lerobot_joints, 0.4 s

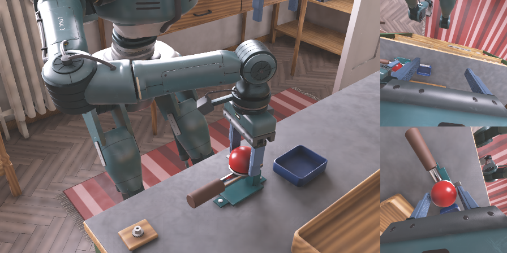R joints 73 24 -78 89 -105 95 167, 484 -80 89, 0 0 -100, -97 24 0, 66. L joints 115 51 -86 128 -63 98 -100, 310 168 291, 0 0 -100, 0 100 0, 110. Torso joints 362. Base. Camera 896 -541 586, -65 51 -57, 62 79 0
{"right_j1.pos": 73.3, "right_j2.pos": 24.0, "right_j3.pos": -77.9, "right_j4.pos": 89.1, "right_j5.pos": -105.5, "right_j6.pos": 94.9, "right_j7.pos": 167.0, "right_grip.pos": 60, "left_j1.pos": 115.2, "left_j2.pos": 50.9, "left_j3.pos": -86.2, "left_j4.pos": 128.3, "left_j5.pos": -62.9, "left_j6.pos": 97.9, "left_j7.pos": -100.0, "left_grip.pos": 100, "t1.pos": 362.4, "forward.pos": 0.0, "left.pos": 0.0, "turn_left.pos": 0.0}

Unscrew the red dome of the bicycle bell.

{"right_j1.pos": 73.1, "right_j2.pos": 24.0, "right_j3.pos": -77.7, "right_j4.pos": 89.1, "right_j5.pos": -105.6, "right_j6.pos": 95.0, "right_j7.pos": 169.9, "right_grip.pos": 24, "left_j1.pos": 115.1, "left_j2.pos": 50.9, "left_j3.pos": -86.2, "left_j4.pos": 128.3, "left_j5.pos": -62.9, "left_j6.pos": 97.9, "left_j7.pos": -100.0, "left_grip.pos": 100, "t1.pos": 362.4, "forward.pos": 0.0, "left.pos": -0.1, "turn_left.pos": 0.0}
